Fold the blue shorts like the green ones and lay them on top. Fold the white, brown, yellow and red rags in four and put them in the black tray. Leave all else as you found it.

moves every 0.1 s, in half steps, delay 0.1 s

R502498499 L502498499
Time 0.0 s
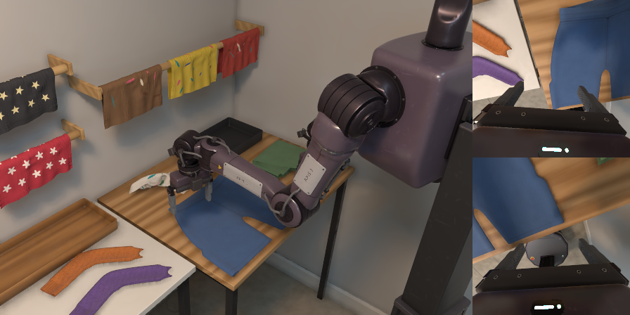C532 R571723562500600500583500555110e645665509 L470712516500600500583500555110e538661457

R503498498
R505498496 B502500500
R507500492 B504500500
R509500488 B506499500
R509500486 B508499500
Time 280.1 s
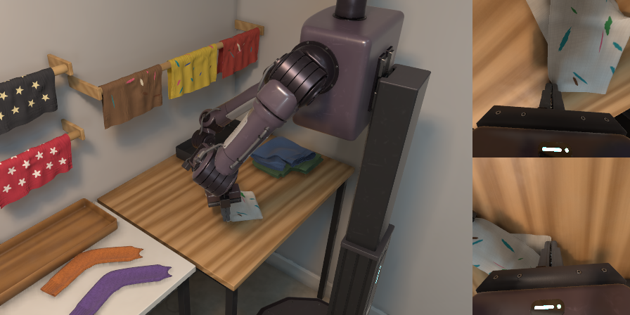C532 R481750583508599494425510565002e539637583 L497750545511599502598489515002e490651473

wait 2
Le509506502
Le524518496
Le537524493
L501504496e542526494
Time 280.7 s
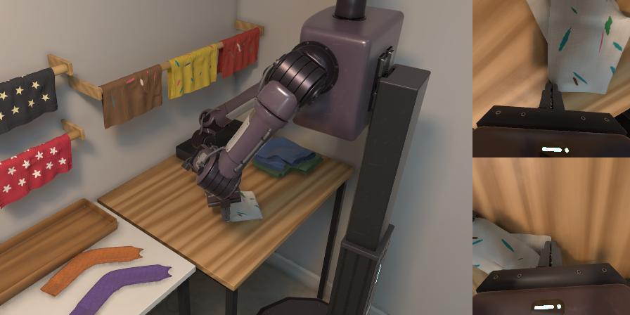C532 R481750583508599494425510565002e539637583 L497750545511599502598489515002e492652472

Le544524495
Le546524495
Le547522497
Le545520499
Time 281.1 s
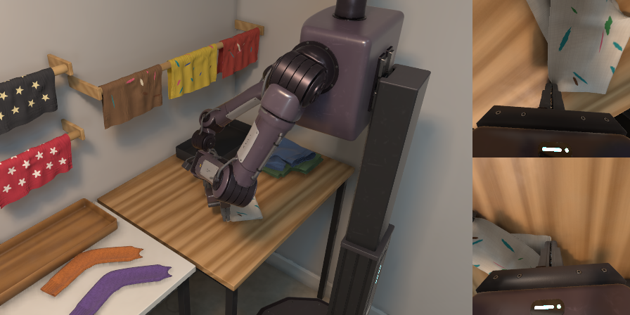C532 R481750583508599494425510565002e539637583 L497750545511599502598489515002e502658470

Le546518501
R502488501500502502500e515512517 L501492496499498502500e537512499
R502470501499506502500e533524541 L503476497e524506496
R505456503499512502500 L505458503502496501500
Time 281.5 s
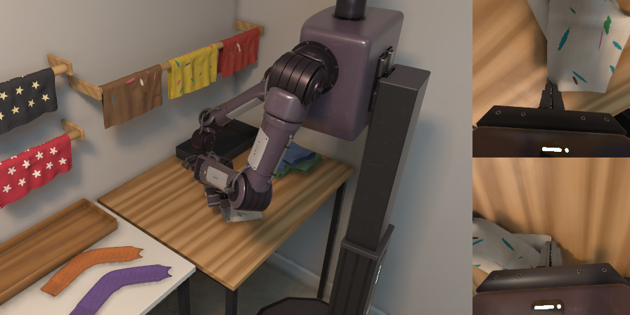C532 R481749583507600494426510566002e540638585 L497748544510599502598490516002e512661469

R505448505501518504500 L509448504505494503500
R503448505501524506500 L511450501503492505500
R501454506502528508500 L508458500503490505500
R499462504502528508500 L509464502505490505500
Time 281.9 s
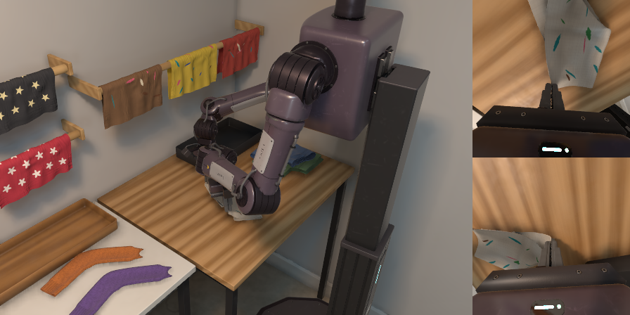C532 R481738585503600494436507577002e551644595 L499738545507600505597492521002e516662466

R497466505501530506500 L509468504507490504500
R498470507501530506500 L509472504507490504500
R498472507502528508500 L509474502505490505500
R498474507502528508500 L509474502505490505500
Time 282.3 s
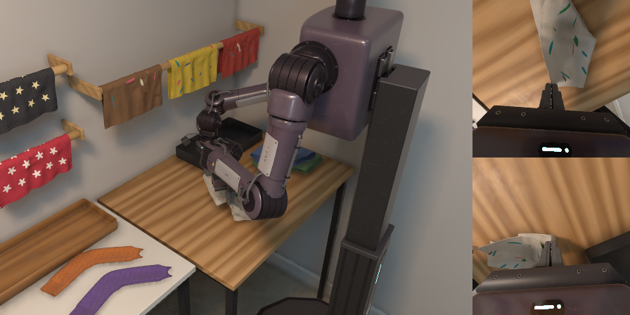C532 R480731586496600495455502589002e557647599 L501731546503599511596494528002e520663463

R498476507502530508500 L511476503505490505500
R500476506501530506500 L511478503505490505500
R498474507501528506500 L511478503505490505500
R498474507502528508500 L511474503507490504500
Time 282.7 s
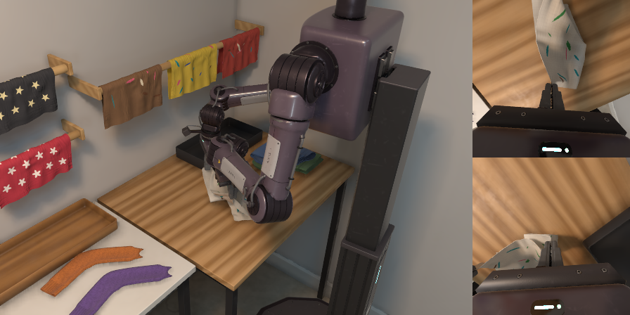C532 R479726588490600498476500597002e562650599 L503726546498599515594496535002e523663459

R498474509502530508500 L511474503507490504500
R500472508503530505500 L511472503505490505500
R498468507503528505500 L511470503505490505500
R498466507502528508500 L511468503505490505500
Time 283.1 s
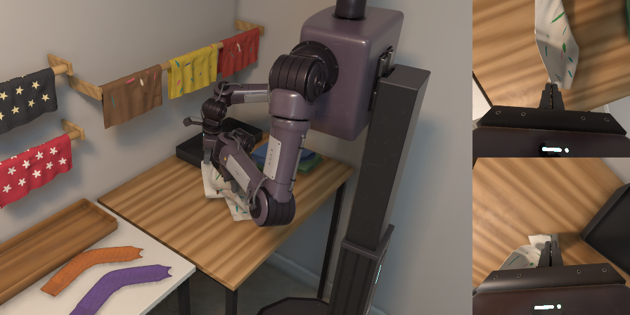C532 R478720590485599503499497600002e566652599 L505720547494598519591498542002e524662455

R498466507502528508500 L511466503506490507500
R498466509502528508500 L513466503506490507500
R498464509502530508500 L511466503507490504500
R498464507501530506500 L511466503507490504500
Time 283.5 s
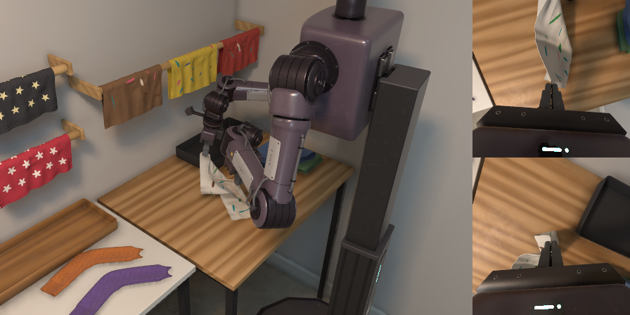C532 R477712592480598508521496598002e568654596 L507712548488597523587499549002e524661452

R498464507503528505500 L514466505505490505500
R496462509504528507500e493502487 L511464503505490505500
R496462507502530508500e495504481 L512464505505490505500
R496462509502530508500e499508471 L514464505505490505500
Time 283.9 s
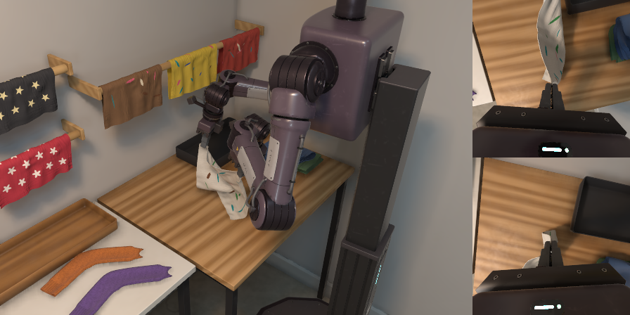C532 R476704594478596514542496591002e568656592 L509705549483595526583500555002e524660450

R498462509501528506500e499508471 L514462505505490505500
R498460509501528506500 L513462503505490505500
R498460509504530507500 L513462503507490504500
R498464509504528507500 L511464503507492504500
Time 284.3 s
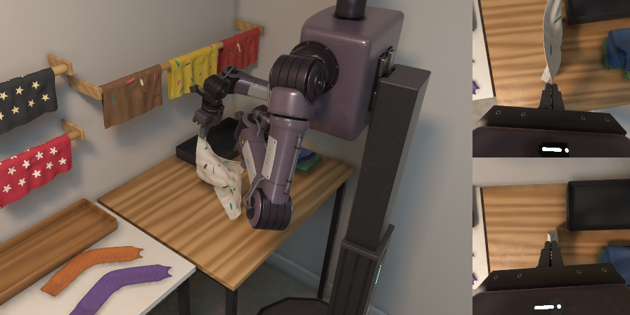C532 R475696596477595520561498579002e568658585 L512696550477593529579500562002e522660450

R498466507501524506500 L512468505505492505500
R500472506501518504500 L511474503503494503500
R501480506501514504500 L507480502503496503500
R500488502 L506490500
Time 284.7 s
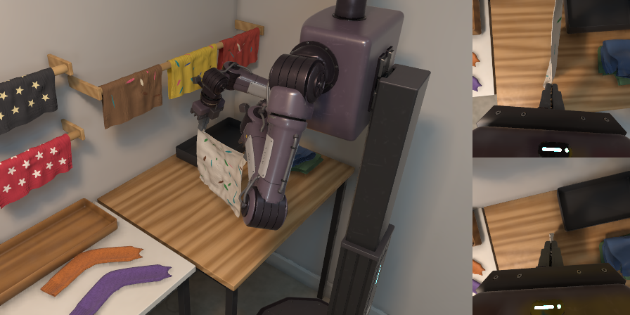C532 R474689598478594525574499568002e567658583 L513690551473591531575500566002e519659451

L504496501500498500500
R502498500
R502498500500502500500
hold
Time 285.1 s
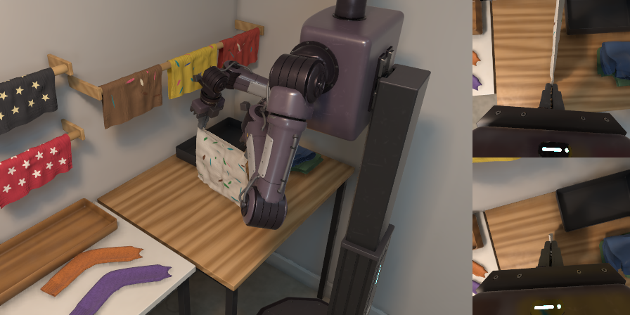C532 R474688598477594526575500566002e567658583 L514689551473591531575500566002e519660451

hold
hold
hold
R502500500
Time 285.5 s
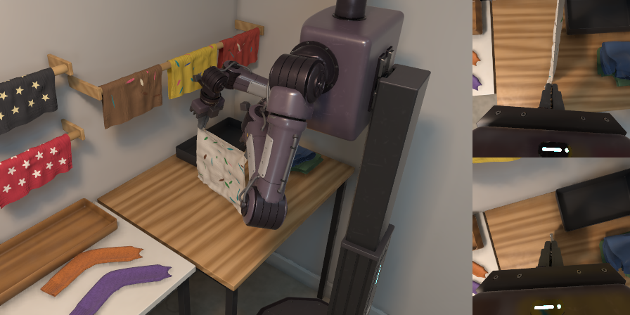C532 R474688598478594526576500565002e567658583 L514689551473591531575500566002e519660451

hold
hold
hold
hold
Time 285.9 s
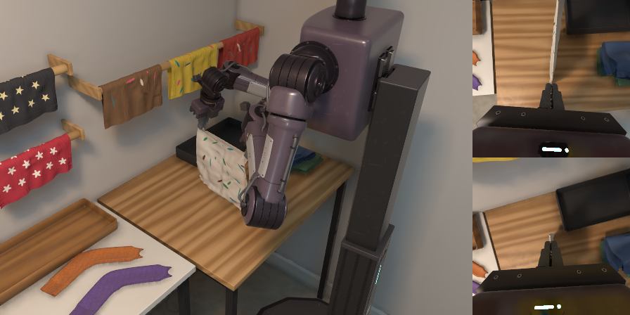C532 R474689598478594526576500565002e567658583 L514689551473591531575500566002e519660451

R502498500
hold
hold
hold
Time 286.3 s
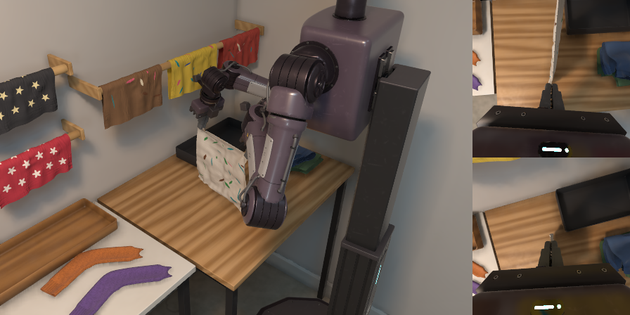C532 R474689598478594526576500565002e567658583 L514689551473591531575500566002e519660451

hold
hold
hold
hold
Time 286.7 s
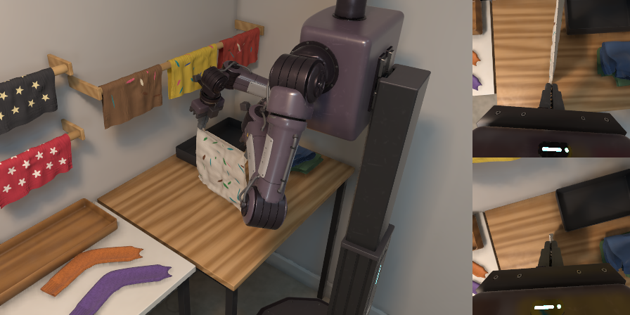C532 R474689598478594526576500565002e567658583 L514689551473591531575500566002e519660451

hold
hold
hold
hold
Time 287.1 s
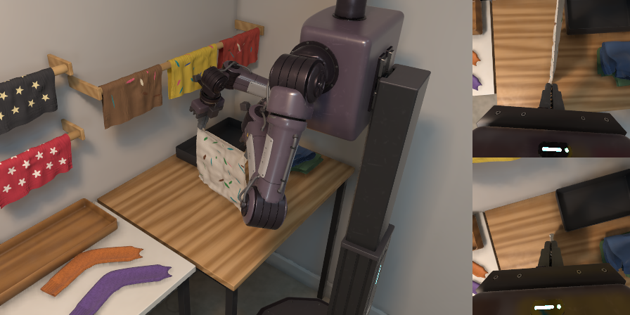C532 R474689598478594526576500565002e567658583 L514689551473591531575500566002e519660451

hold
R494506493 L494506493500500502500
R486514487499500502500 L486514487
R476524479 L479524481499500502500
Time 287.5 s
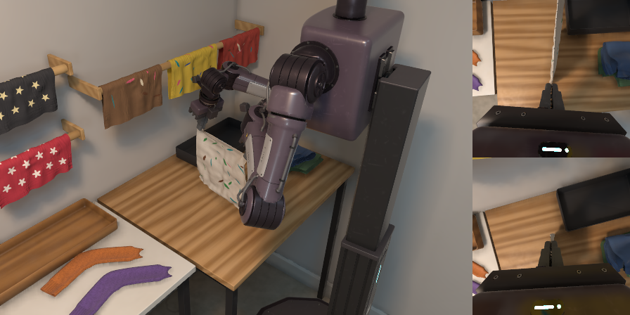C532 R473690597477594526576500565002e566657584 L513690550472591531575501566002e517659450

R470532472497498505500 L473532476497502505500
R469534473 L472536472497502505500
R470534472497500503500 L470536472
R472536472495500505500 L472536472499500502500
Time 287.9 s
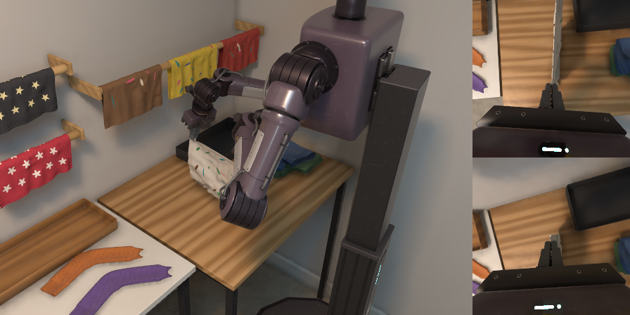C532 R466697591475594524575503566002e564654590 L506697545470591530575504566002e507653445

R472536472 L472538472497500503500
R473536474497500503500 L472538472497500503500e431448496
R472536472495500503500 L474540471497500503500e440450498
R470538472495500503500 L470540470494498501500e468466494
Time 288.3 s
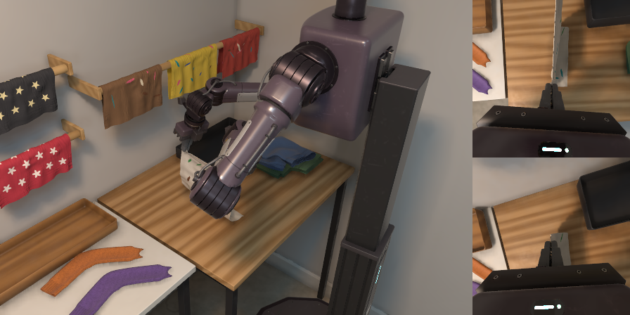C532 R459706585473594522575506566002e559651593 L499705539467590528575507566002e491642443

R472536472492500502500 L472540472492500500500e491484490
R475536473492500502500 L474538471492500500500e498492492
R475536473492500502500 L475538473492500500500e497496495
R476532477492500502500 L476534477492500500500e498498499
